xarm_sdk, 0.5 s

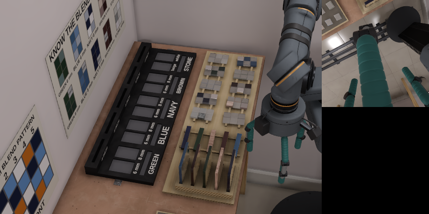R 313 293 254, 0 0 -100, 0 -100 0, 128. Base. Camera 562 1156 1309, 3 -71 -70, -100 2 -6
arm.set_servo_cartesian([313.4, 293.0, 253.7, 180.0, 0.0, 0.0])
arm.set_gripper_position(850)
base.move(0.0, 0.0, 0.0)

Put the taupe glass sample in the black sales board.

arm.set_servo_cartesian([313.4, 293.0, 240.3, 180.0, 0.0, 0.0])
base.move(0.0, 0.1, 0.0)
